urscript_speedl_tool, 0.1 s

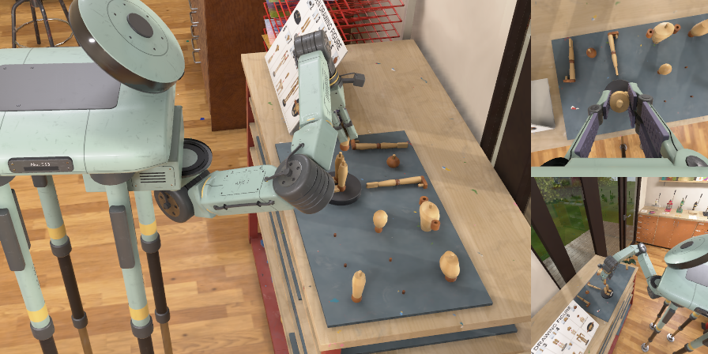R 203 1083 1410, 38 93 0, -1 0 -100, 26. Base. Camera 1293, 0 66 75, 100 -1 0

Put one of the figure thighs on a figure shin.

speedl(in_tool([-0.033, -0.041, 0.046, 0.00, 0.00, 0.00]), a=5)
rq_move(224)
set_base([0.000, 0.000, 0.00])
